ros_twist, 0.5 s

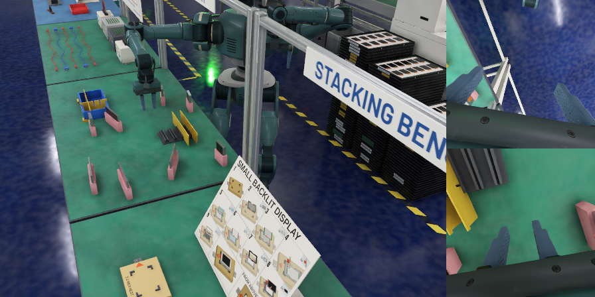R 439 -395 107, 0 0 -100, 50 -87 0, 36. L 395 132 312, 0 0 -100, 0 100 0, 110. Base. Camera 2016 112 960, -83 -9 -55, -12 99 0

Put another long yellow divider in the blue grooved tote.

right_twist: {linear: {x: 0.083, y: 0.220, z: 0.001}, angular: {x: 0.00, y: 0.00, z: 0.00}}
right_gripper: {position: 0.036}
left_twist: {linear: {x: 0.000, y: 0.000, z: 0.000}, angular: {x: 0.00, y: 0.00, z: 0.00}}
left_gripper: {position: 0.110}
cmd_vel: {linear: {x: 0.000, y: 0.000}, angular: {z: 0.000}}
